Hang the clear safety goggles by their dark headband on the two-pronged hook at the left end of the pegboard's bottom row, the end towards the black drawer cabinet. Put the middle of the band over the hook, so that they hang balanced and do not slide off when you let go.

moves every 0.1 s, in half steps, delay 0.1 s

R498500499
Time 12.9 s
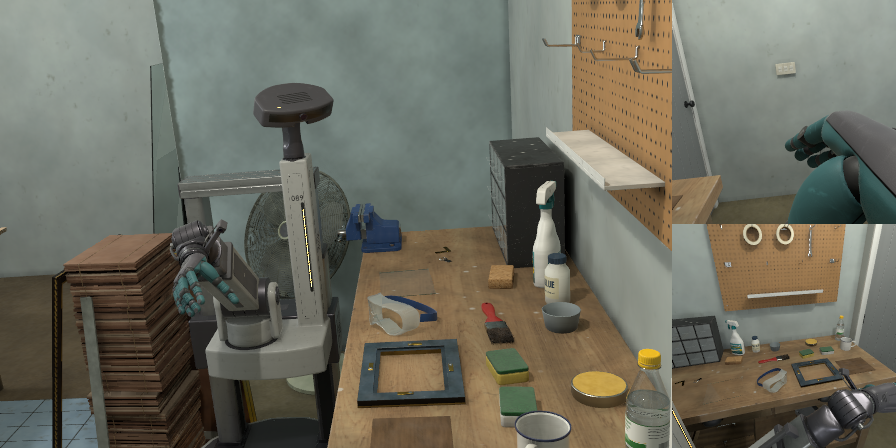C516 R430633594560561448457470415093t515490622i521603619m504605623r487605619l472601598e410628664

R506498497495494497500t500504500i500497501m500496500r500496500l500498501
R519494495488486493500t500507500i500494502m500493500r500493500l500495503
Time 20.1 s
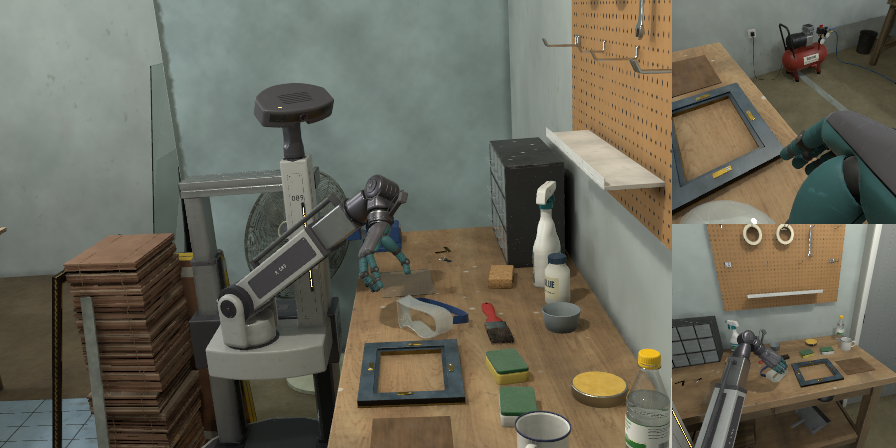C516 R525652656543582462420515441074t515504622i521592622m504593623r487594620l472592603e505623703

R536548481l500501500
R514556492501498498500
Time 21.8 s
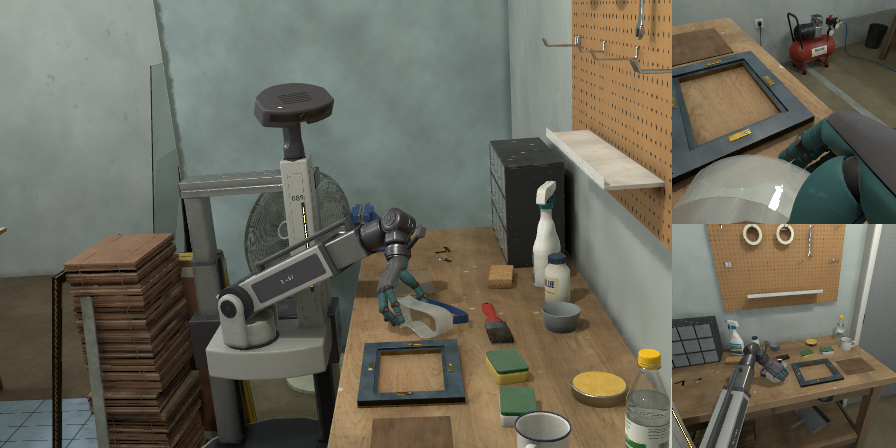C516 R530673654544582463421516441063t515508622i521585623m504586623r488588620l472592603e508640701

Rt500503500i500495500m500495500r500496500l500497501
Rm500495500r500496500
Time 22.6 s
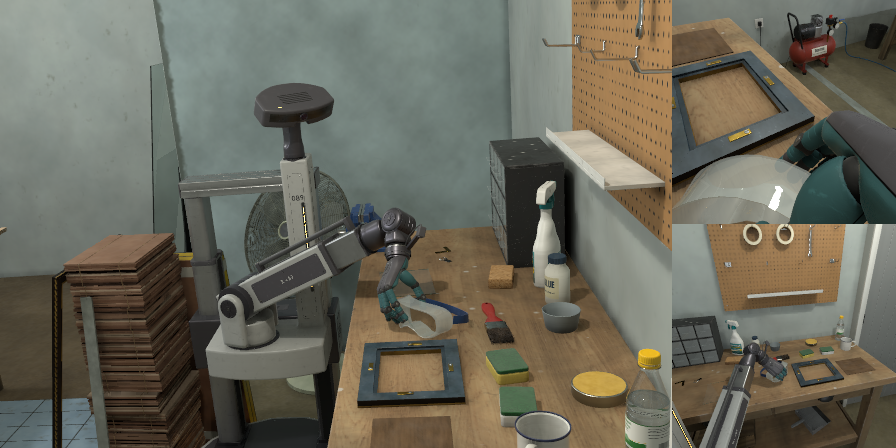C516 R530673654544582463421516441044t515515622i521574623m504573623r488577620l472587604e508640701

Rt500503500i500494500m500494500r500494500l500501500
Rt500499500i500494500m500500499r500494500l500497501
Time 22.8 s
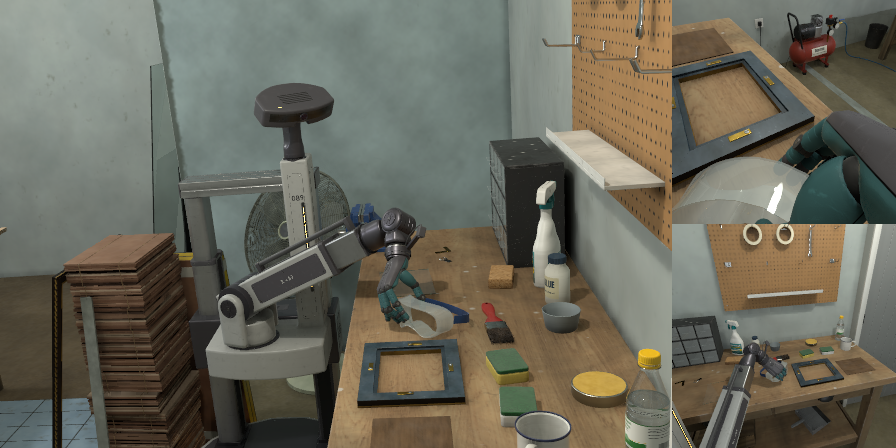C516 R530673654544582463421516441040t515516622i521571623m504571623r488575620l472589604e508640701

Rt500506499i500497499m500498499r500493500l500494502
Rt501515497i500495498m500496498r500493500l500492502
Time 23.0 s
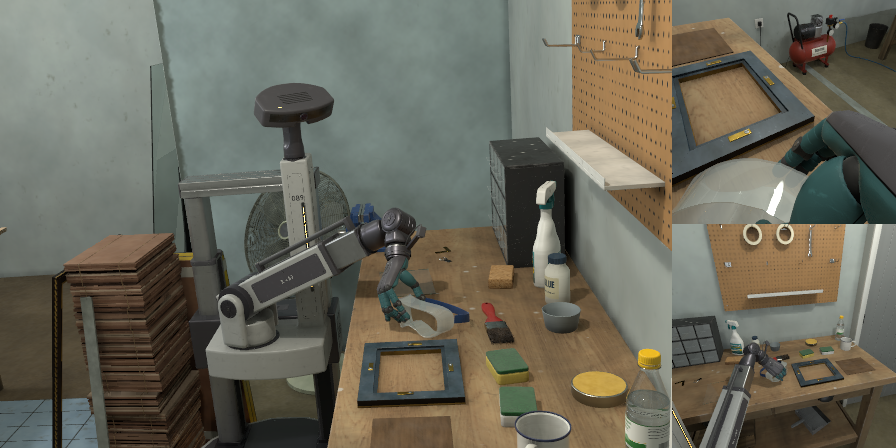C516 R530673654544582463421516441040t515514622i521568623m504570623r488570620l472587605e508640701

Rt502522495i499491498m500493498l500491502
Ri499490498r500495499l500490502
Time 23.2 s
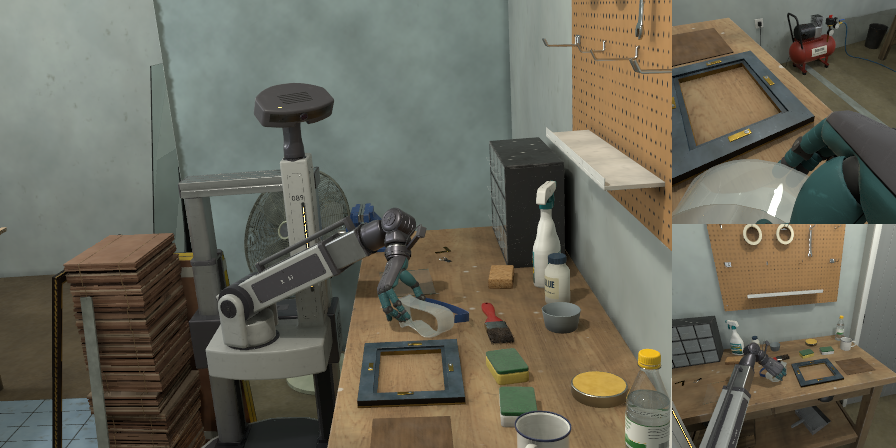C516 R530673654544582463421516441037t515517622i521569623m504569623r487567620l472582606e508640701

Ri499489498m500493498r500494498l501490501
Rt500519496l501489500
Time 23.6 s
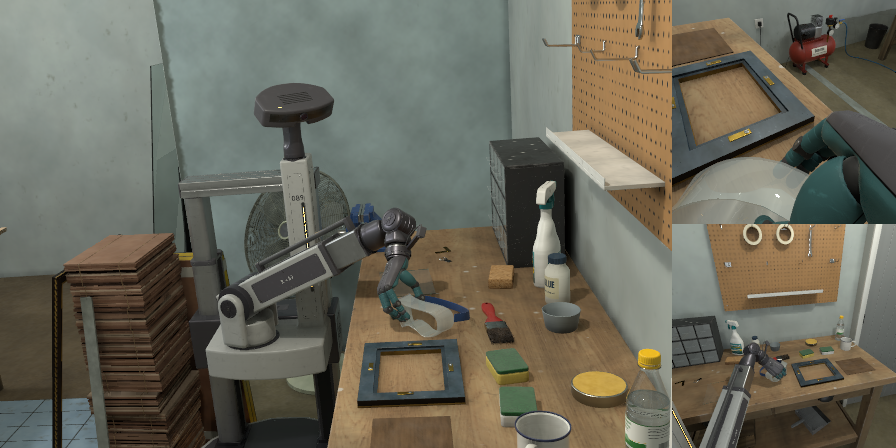C516 R530673654544582463421516441036t516518622i521568623m503569623r487566620l473568608e508640701

hold
R497494498
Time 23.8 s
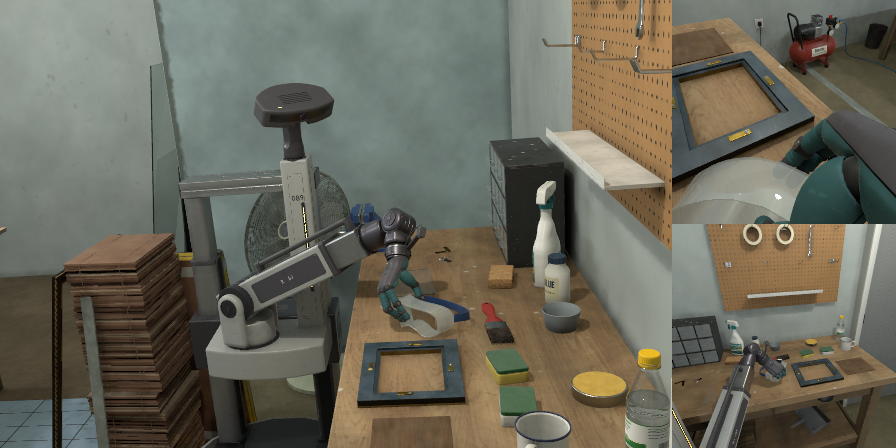C516 R530673654544582463421516441036t516518622i521568623m503569623r487566620l472565608e508640701

R497484498e502486501
R498472499e500472500
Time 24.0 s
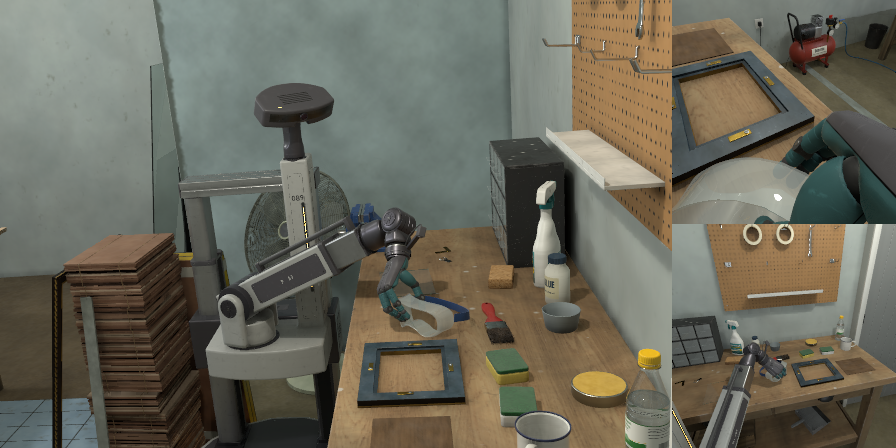C516 R530672654544582463421516441036t516518622i521568623m503569623r487566620l472565608e508639701

R498462499e503464502
R498452499e502454501
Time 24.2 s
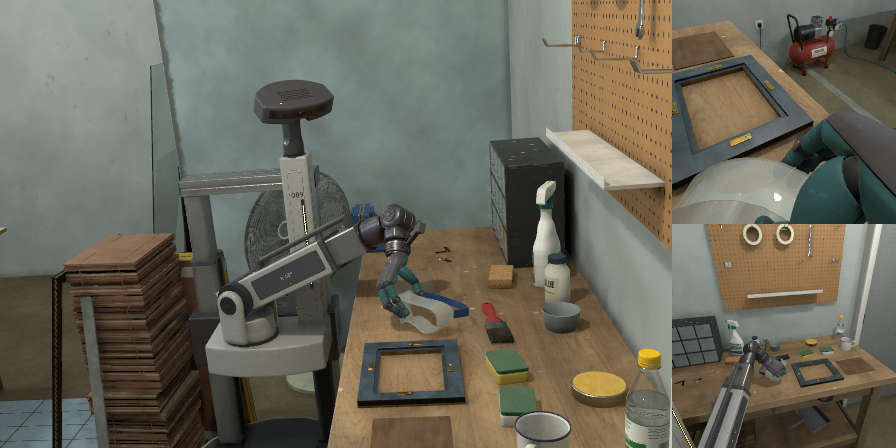C516 R530669654544582463421516441036t516518622i521568623m503569623r487566620l472565608e508635701

R499448497t499520495e503450499
R499452497e503454499
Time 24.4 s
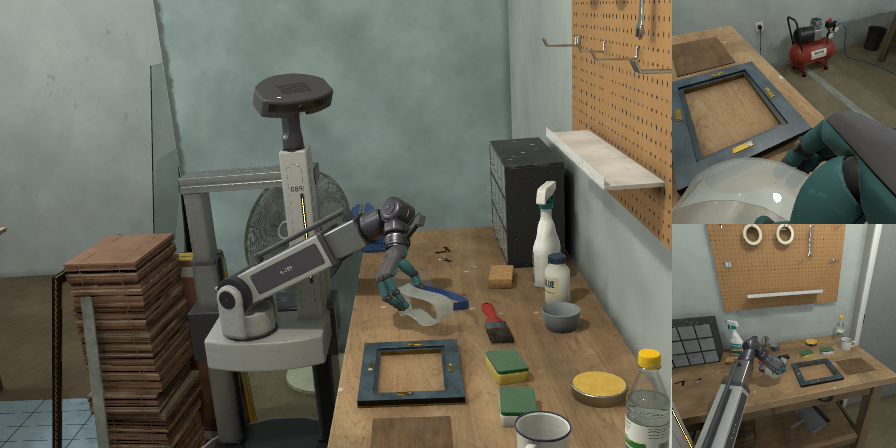C516 R530663654544582463421516441036t516518622i521568623m503569623r487566620l472565608e508629701

R497462498e502464501
R497464498e500464500
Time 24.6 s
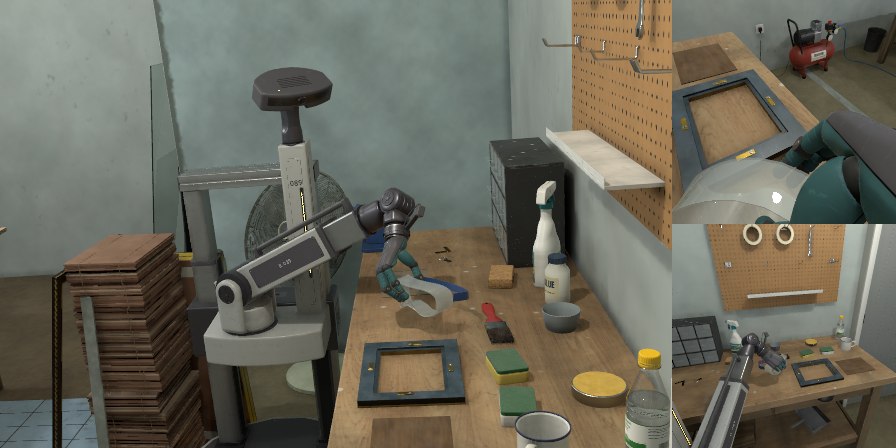C516 R530658654544582463421516441036t516518622i521568623m503569623r487567620l472565608e508625701

R497458498e502458501
R498456499e500456500
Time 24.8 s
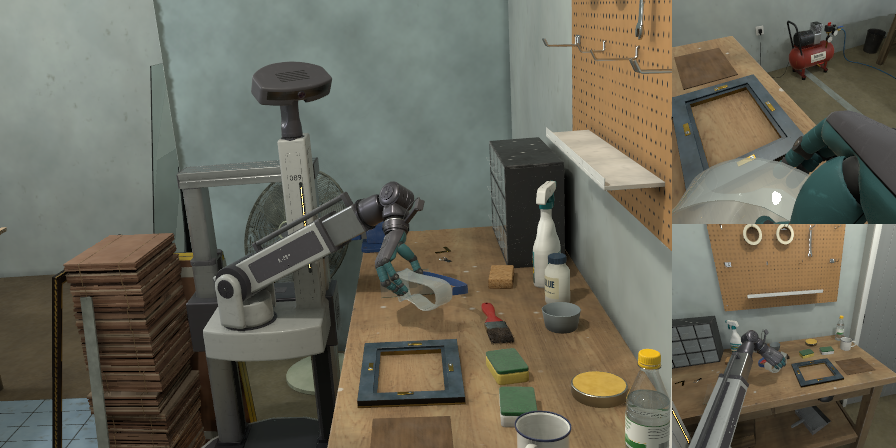C516 R530654654544582463421516441036t515518622i521568623m503569623r487567620l472565608e508620701

R498456499e503458502
R498456499e500456500
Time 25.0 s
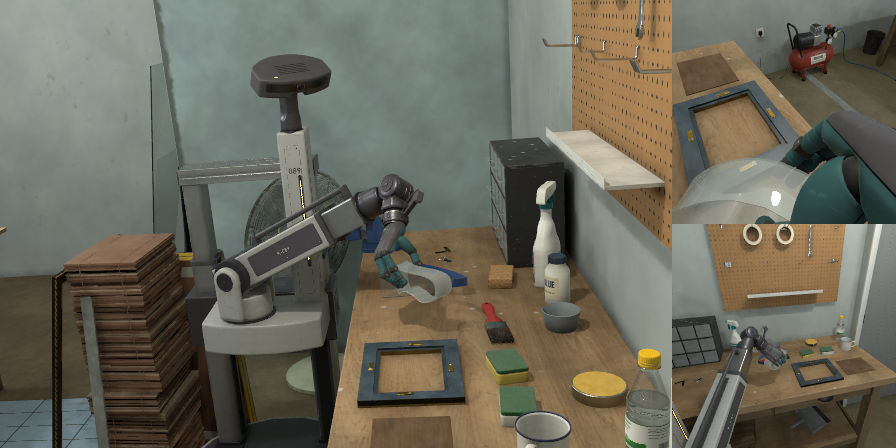C516 R530649654544582463421516440036t515518622i521568623m503569623r487567620l472565608e508615701

R498458496e503460499
R498458496e503460499
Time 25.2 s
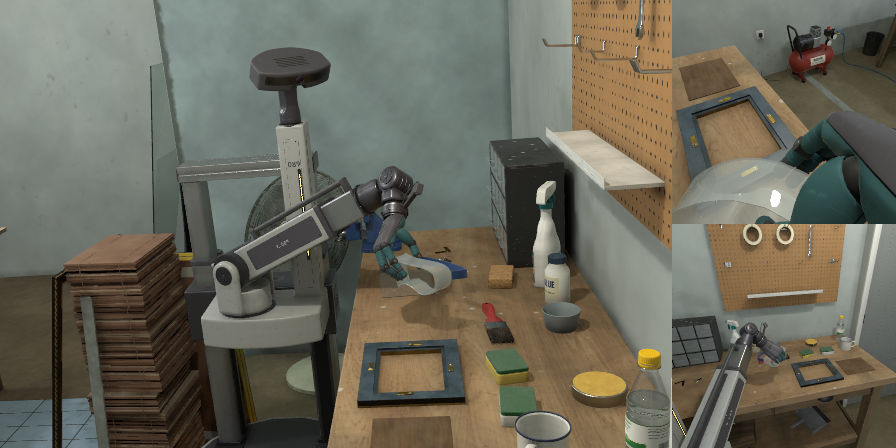C516 R530644654544582463421516441036t515518622i521568623m503569623r487567620l472565608e508611701

R497456498t498519496i500489498m501493498e502458501
R498454499e502456501
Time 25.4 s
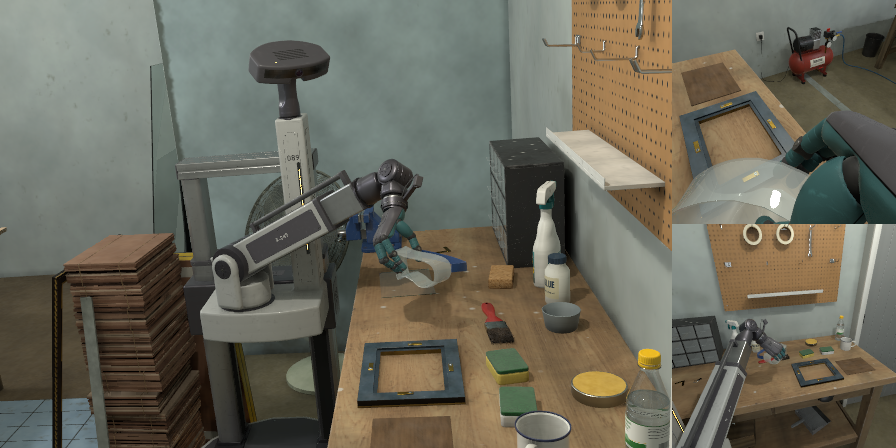C516 R530640654544582463421516441036t515518622i521568623m503569623r487567620l472565608e508606701

R498462499e502462501
R498470499e502470501
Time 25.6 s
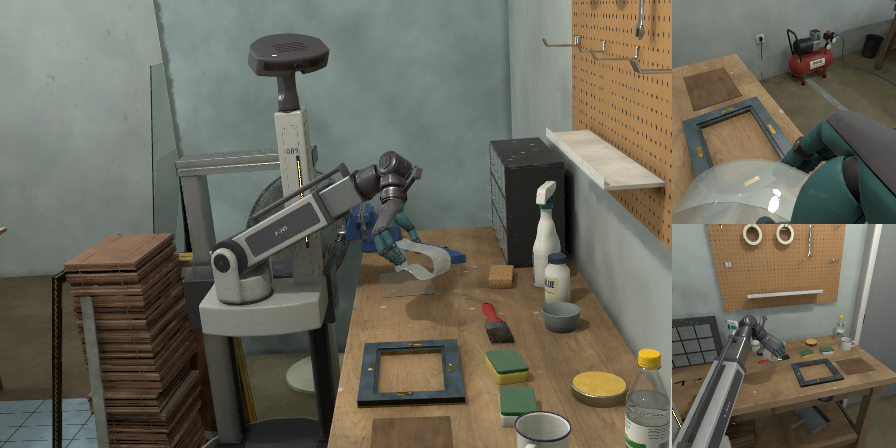C516 R530635654544582463421516441036t514518622i521568623m504569623r487567620l472565608e508602701

R497478498e500478500
R497488498
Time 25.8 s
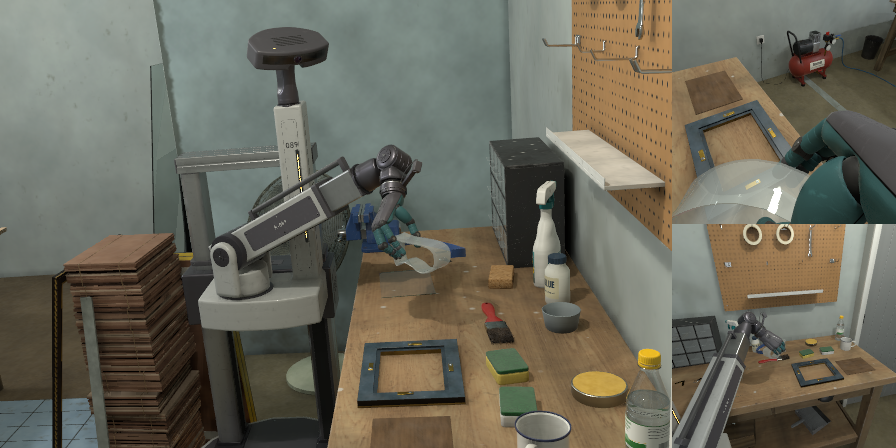C516 R530632654544582463421516440036t514518622i521568623m504569623r487567620l472565608e508599701

hold
hold
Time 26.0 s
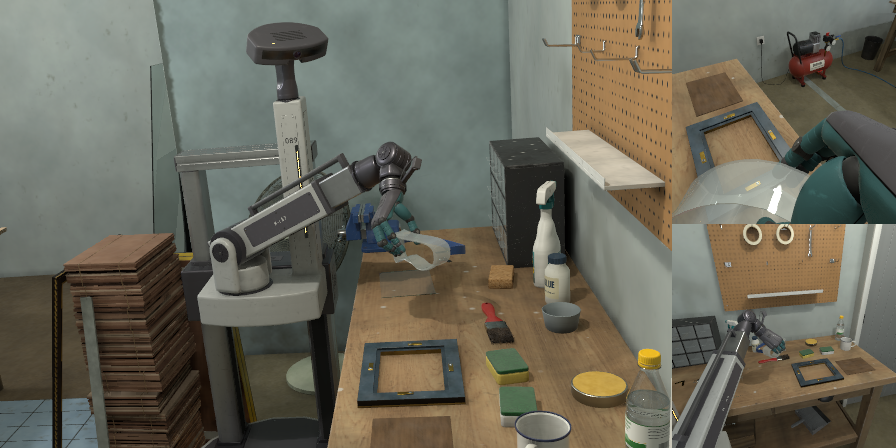C516 R530631654544582463421516441036t514518622i521568623m504569623r487567620l472565608e508599701

Rt501520496i500490498r500494498
hold
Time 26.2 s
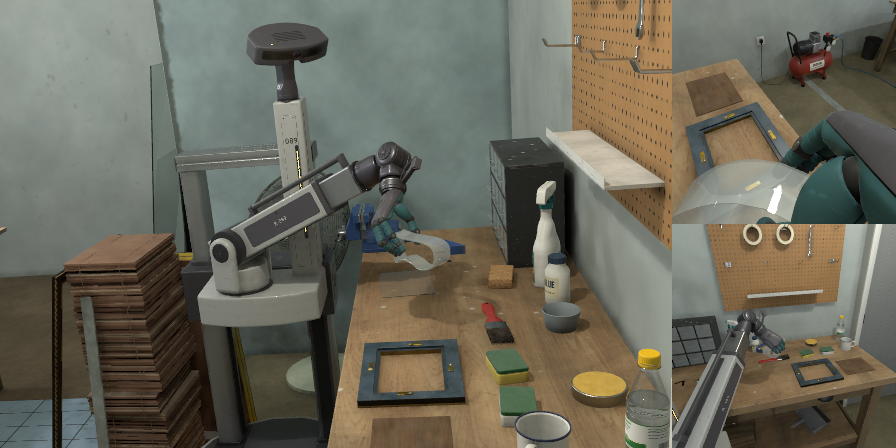C516 R530631654544582463421516440036t514518622i521568623m504569623r487567620l472565608e508599701

R498496499
R510486506500502491500
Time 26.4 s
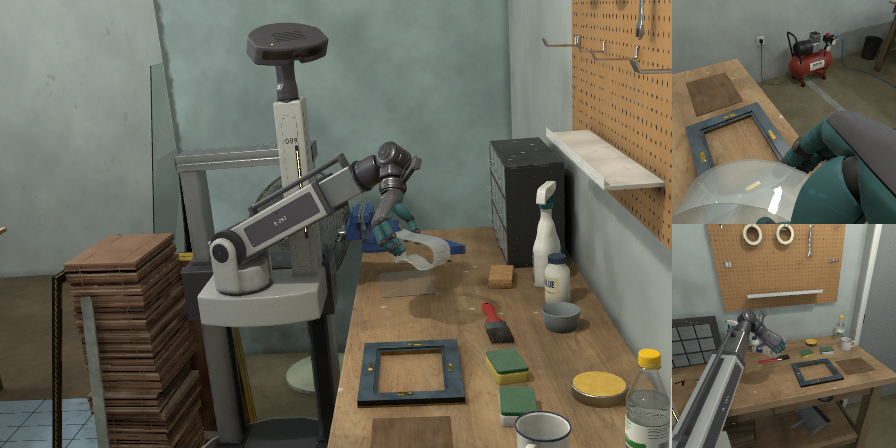C516 R530631654544582463421516441036t515517622i521568623m504569623r487567620l472565608e508599701

R523472516504506481500
R537456528504508472500r501496499
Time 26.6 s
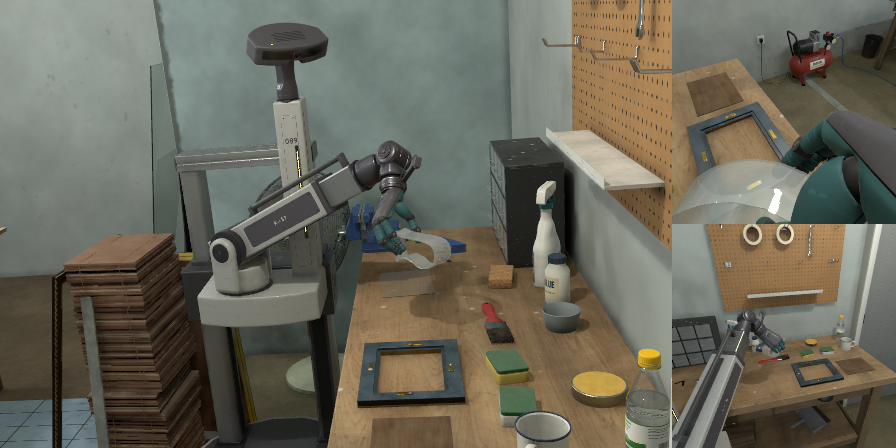C516 R532629656548580463421520442036t515517622i521568623m504569623r487567620l472565608e508596702

R549442539505510464500
R558434544509512457500
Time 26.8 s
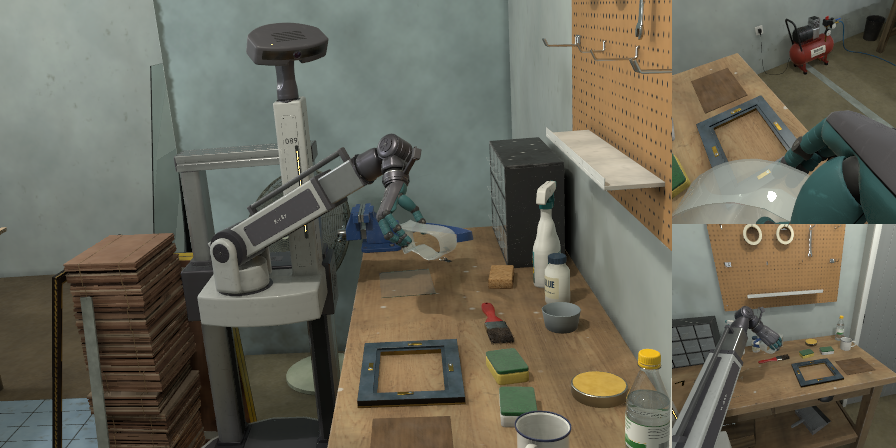C516 R537624659555575463422530445036t515518622i521568623m504569623r487567620l472565608e510591706

R563428547511514453500
R566428549511514453500
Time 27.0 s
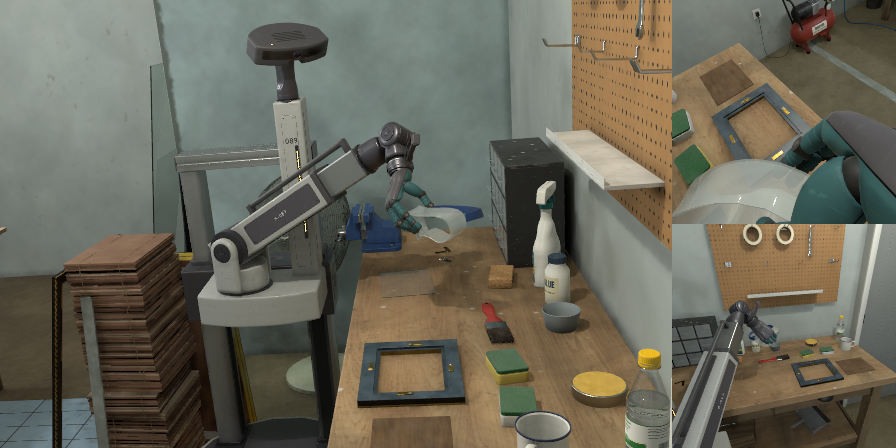C516 R545616665565566462426545450036t515518622i521568623m504569623r488567620l472565608e512584709

R566428549511512453500
R566428549511512453500
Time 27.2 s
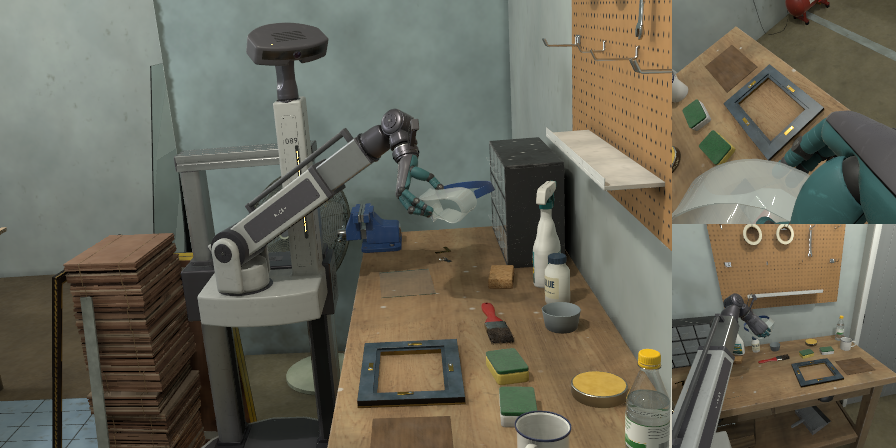C516 R552608671573555460432559456036t515518622i521568623m504569623r488567620l472565608e515578713

R566428549511512453500
R566426549511512453500
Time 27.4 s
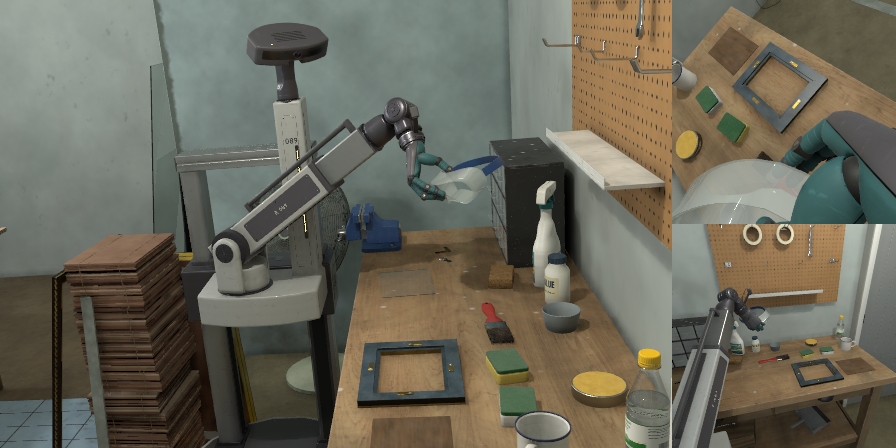C516 R560600676580544458441571462036t515518622i521568623m504569623r488567620l472565608e518573717

R566428549512512454500
R566428549512512454500
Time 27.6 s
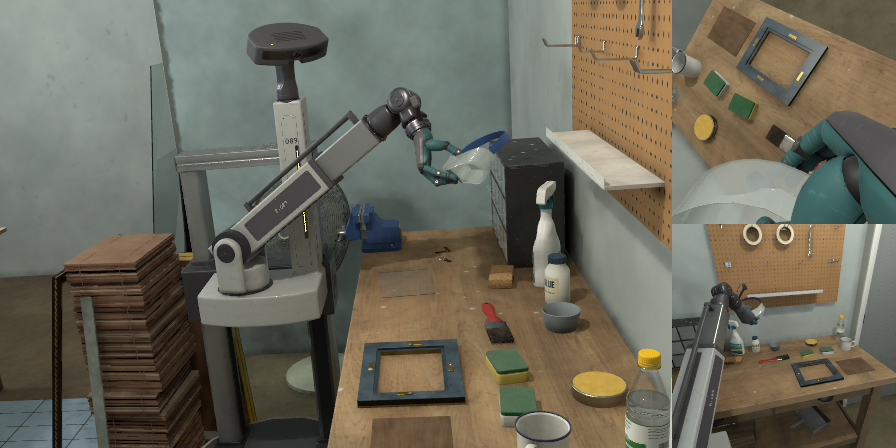C516 R566593680583534456450580467036t515518622i521568623m504569623r488567620l472565608e519571719

R566426549513512452500
R568426550513512452500
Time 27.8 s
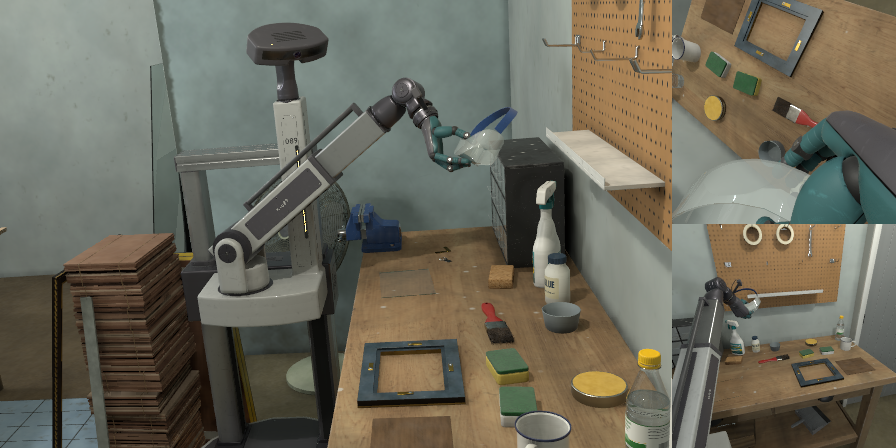C516 R576583688586519453466591475036t515518622i521568623m504569623r488567620l472565608e524564726

R568428550514512455500
R571428550514510455500
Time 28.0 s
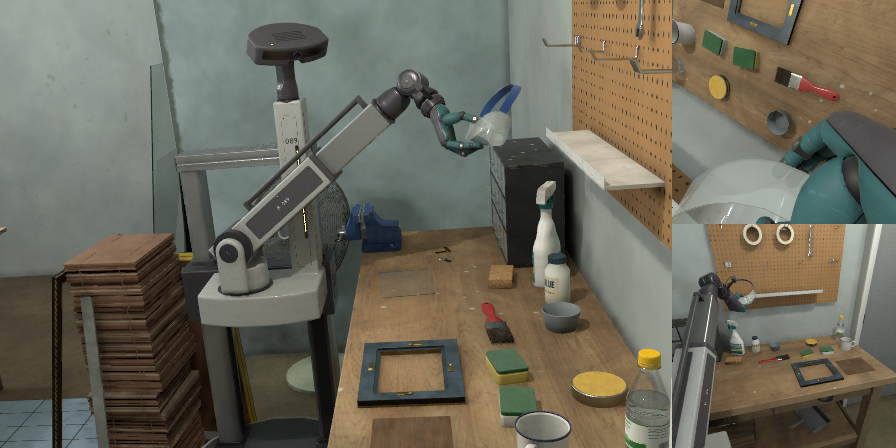C516 R584575693586507449481596481036t515518622i521568623m504569623r488567620l472565608e529560731

R572428548514510455500
R568434543513508457500
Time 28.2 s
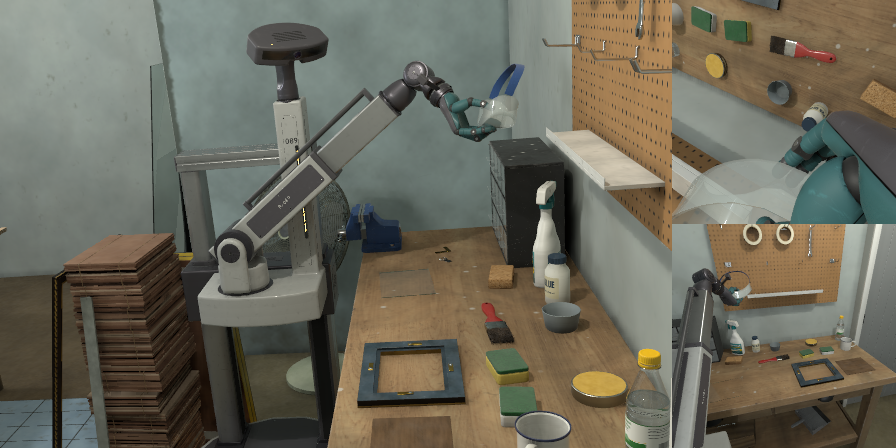C516 R590569697584499446492599486036t515518622i521568623m504569623r488567620l472565608e531558733

R563442536511506460500
R548458525510504471500
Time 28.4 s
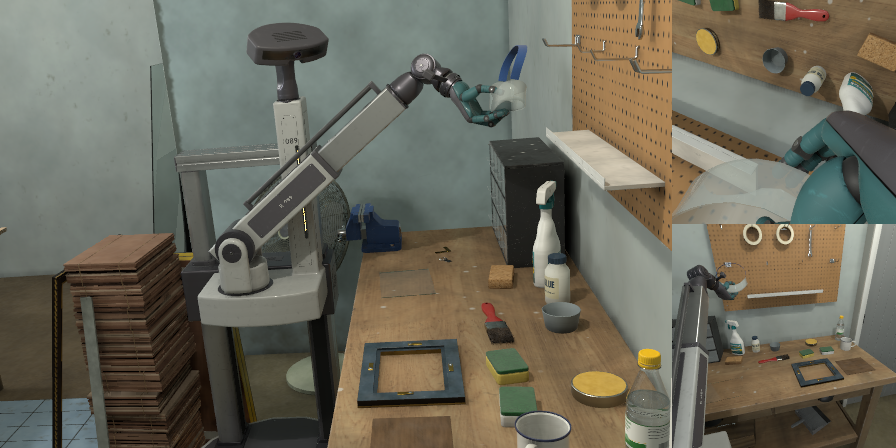C516 R599560704580486442511599492036t515518622i521568623m504569623r488567620l472565608e539553739

R531472518506502481500
R514484508501502489500t502519496i499490498
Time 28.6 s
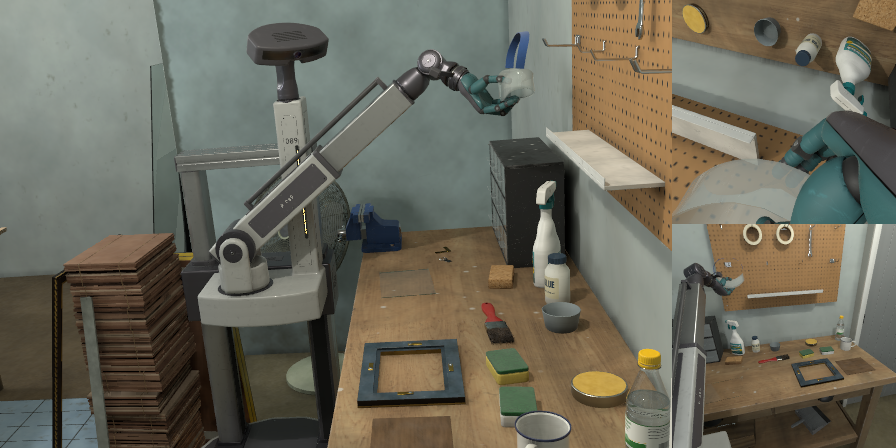C516 R604556706578481440520598496036t515518622i521568623m504569623r488567620l472565608e542552741

hold
hold
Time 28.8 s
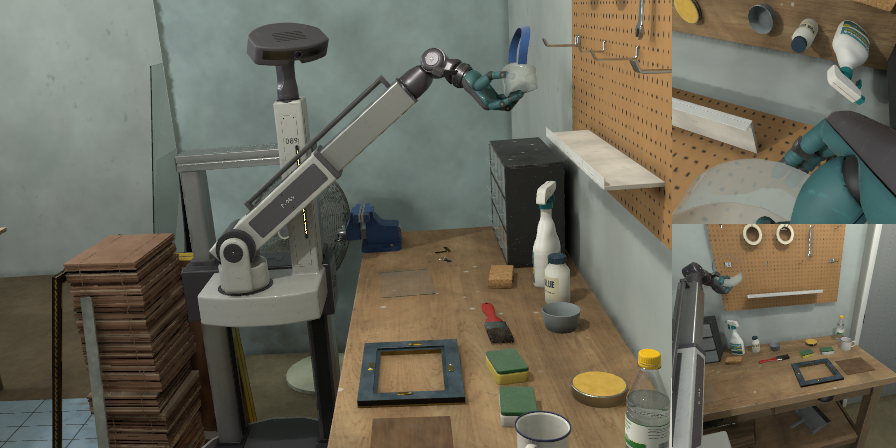C516 R605554707577479439523597496036t516518622i521568623m504569623r488567620l472565608e542552742

R498498496500498500500
hold
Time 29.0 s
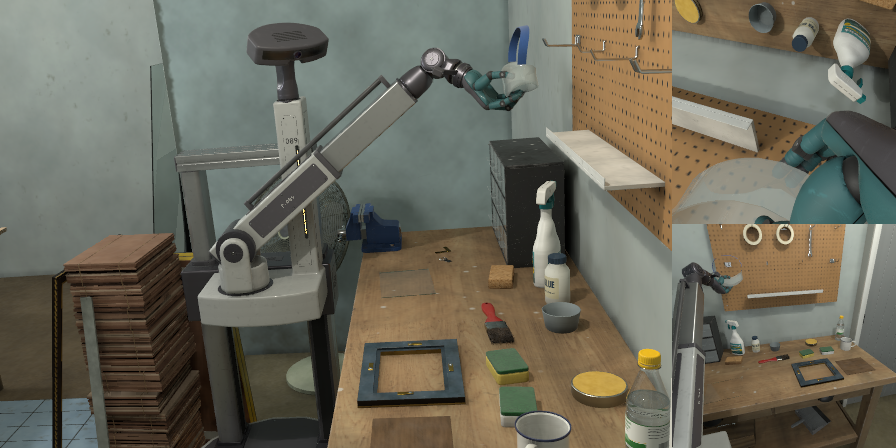C516 R605554707577479439523597496036t516518622i521568623m504569623r488567620l472565608e542552741

hold
R517502498
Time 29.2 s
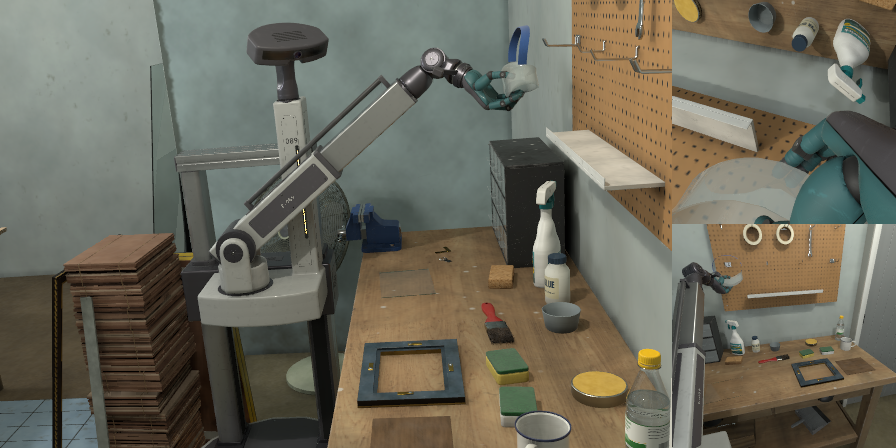C516 R605554707577479440523597496036t516518622i521568623m504569623r488567620l472565608e542552741

R538506501501502498500
R552508502503502499500t499519496r500495499
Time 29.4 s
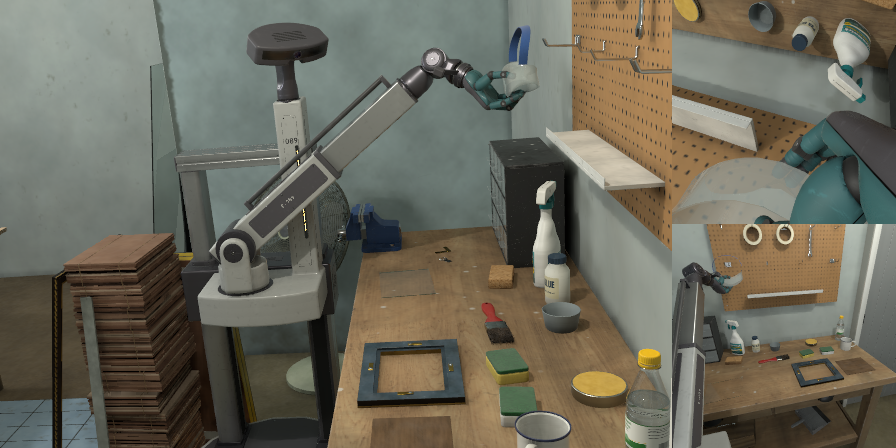C516 R607555707577479440523597496036t516518622i521568623m504569623r488567620l472565608e544552741

R556508502503500499500
R558508503503500499500
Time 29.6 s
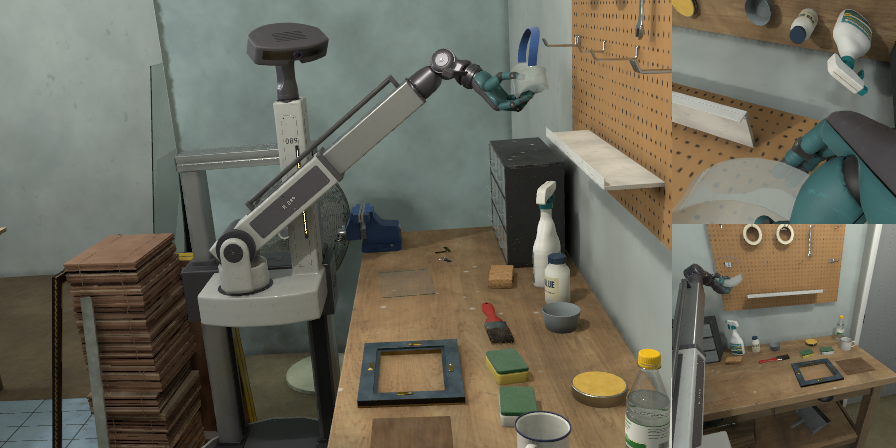C516 R615556708576480439523597497036t516518622i521568623m504569623r487567620l472565608e553553742

R556510502
R541518500502500497500
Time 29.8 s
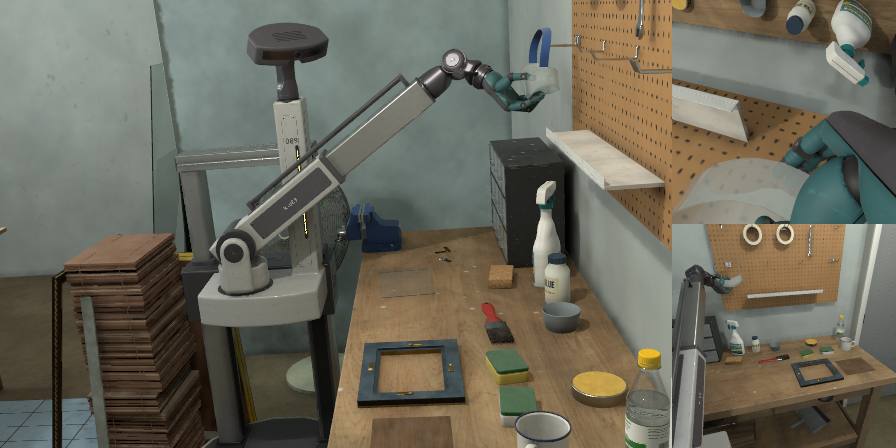C516 R620557708576480438523597497036t516518622i521568623m504569623r487567620l472565608e556553742

R524526498
R511524497500500496500
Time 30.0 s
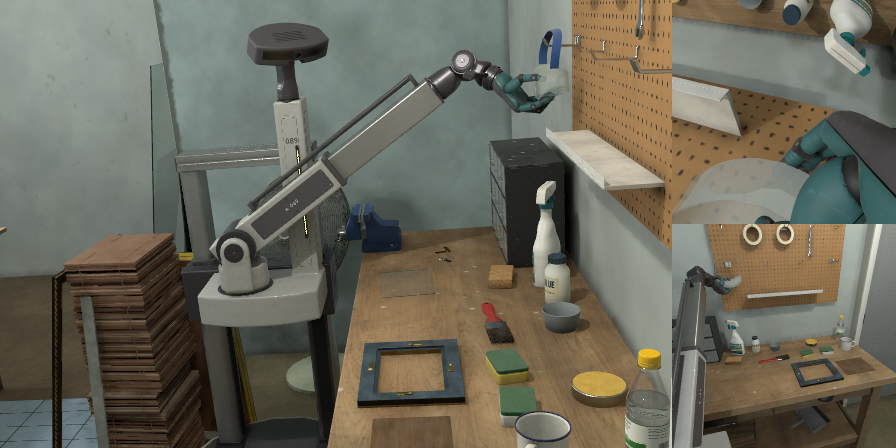C516 R626560709576479438525597498036t516518622i521568623m504569623r487567620l472565608e562556742

R504522498
R501522498499500497500
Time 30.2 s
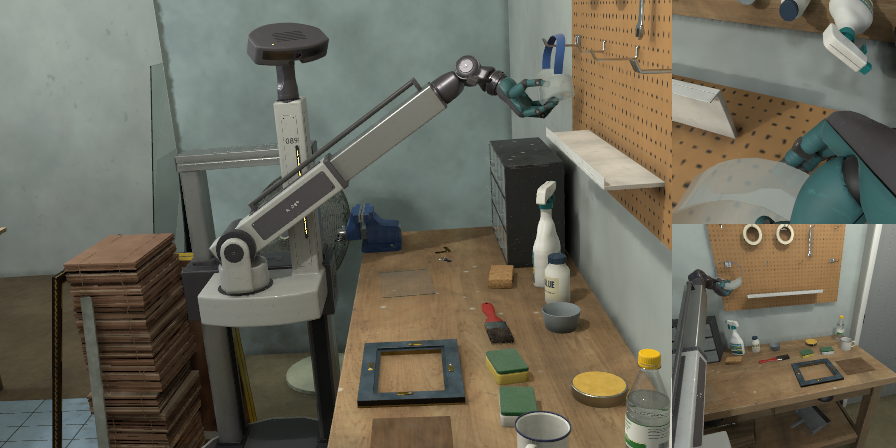C516 R627563709575478438526597498036t516518622i521568623m504569623r487567620l472565608e562559743

R499518497
R498510496501500498500
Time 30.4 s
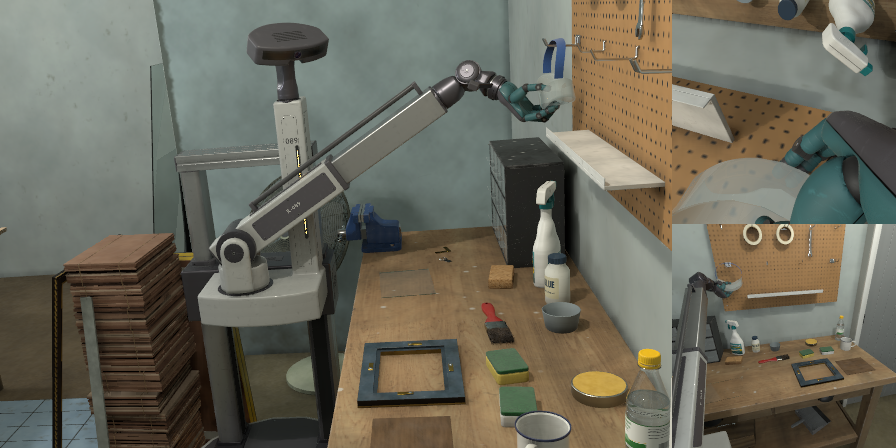C516 R628565709575477438527596497036t516518622i521568623m504569623r487567620l472565608e562562743

hold
R498500499
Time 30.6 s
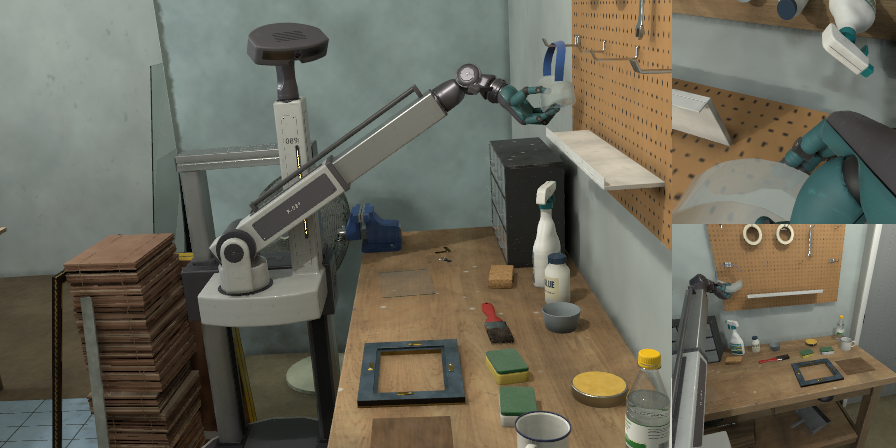C516 R628566708575477438527596498036t515517622i521568623m504568623r487566620l472565608e562562743

R498500499
Rt500515497i500493499m500495499r501496499
Rt500505499i500498499m500498499r500499500
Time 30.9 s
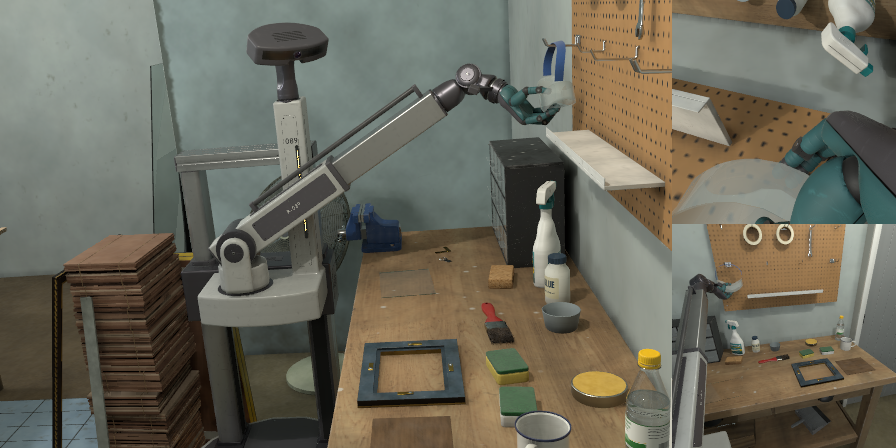C516 R628566709575477438527596498036t515517622i521568623m504568623r487566620l472565608e562562743

Rt500499500i500501500m500501500r500501500
Rl500501500
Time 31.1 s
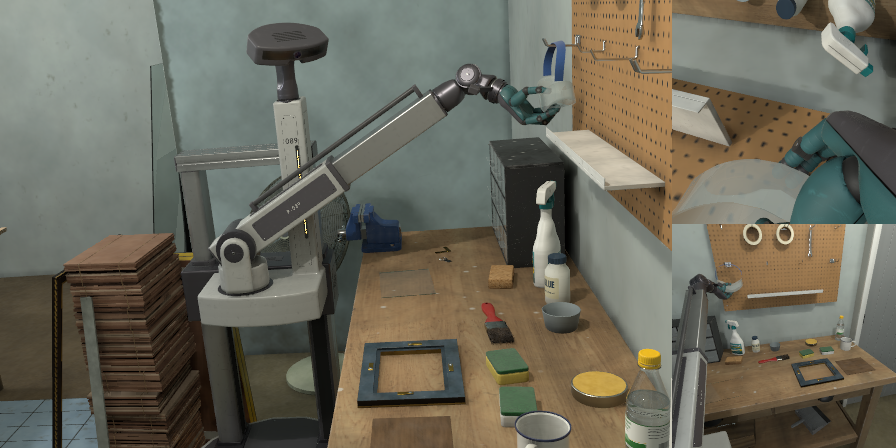C516 R628566709575477438527596498038t515516622i521568623m504569623r487567620l472565608e563562743

Ri500501500m500501500r500501500l500502500
Rt500499500i500501500m500502500r500502500l500502500
Rt500498500i500503500m500503500r500504500l500504500
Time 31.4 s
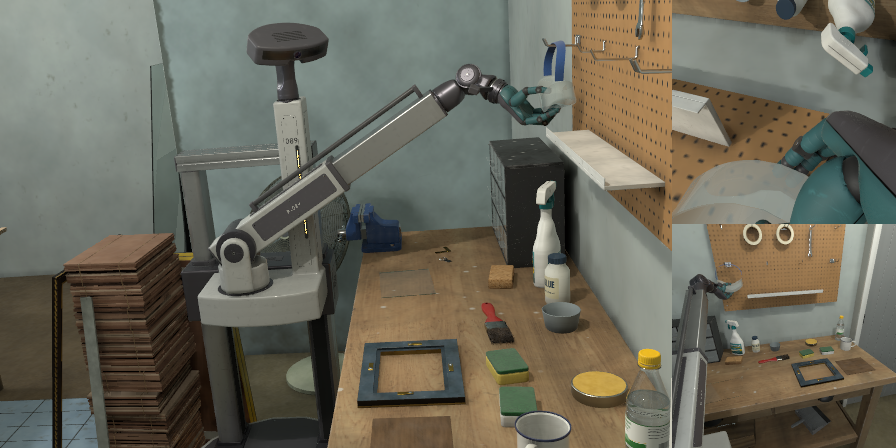C516 R628566709575477438527596498040t515515622i521569623m504570623r487568620l472566608e562562743

Rt500495499i500508500m500509500r500508500l500508500
Rt500492499i500513500m500512500r500512500l500512499
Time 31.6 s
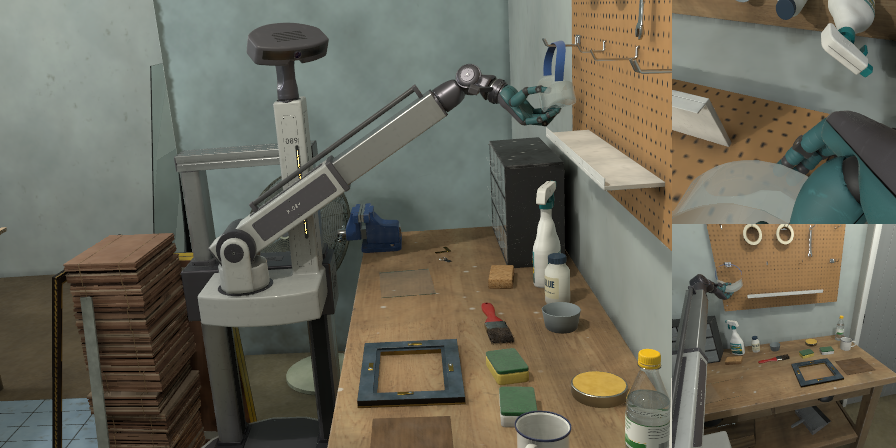C516 R628566709575477438527596498044t515513622i521571623m504572623r487570620l472568608e562562743

Ri500512500m500511500r500513500l500515498
Rt500498500r500510499l500512497
